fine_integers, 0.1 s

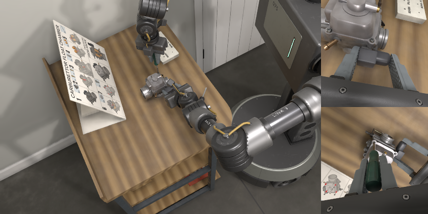R 554 -161 963, 0 0 -100, -82 58 0, 18. L 523 -86 834, 19 -79 -58, -97 -24 0, 50. Base. Camera 623 654 1989, -3 -50 -86, -96 26 -12
55444,-16081,96251,14429,-27904,42,1788,52306,-8619,83375,18703,-14619,9682,5033,0,0,0

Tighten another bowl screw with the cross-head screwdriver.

55595,-16301,96033,6372,-30751,36,801,52334,-8617,83353,18705,-14658,9717,4093,0,3,0
